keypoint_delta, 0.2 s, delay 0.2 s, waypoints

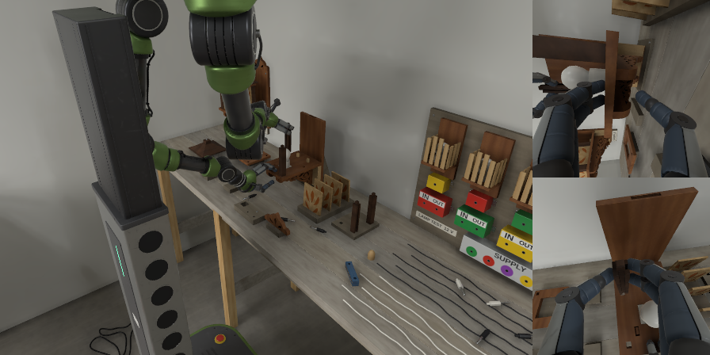R 69 640 1515, 69 58 43, 54 -1 -84, 13, tips 0 -16 144, 12 15 146, -12 15 146. L 1 797 1404, 81 14 57, -11 99 -9, 40, tips 0 29 146, 12 -28 146, -12 -28 146. Base. Camera 1711, -1 50 87, 100 3 0

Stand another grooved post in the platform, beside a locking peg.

R496510504507500489493500511t500526487i500475488m500477489 L499504500499493500498523498t500500500i500516495m500517495 B500500500
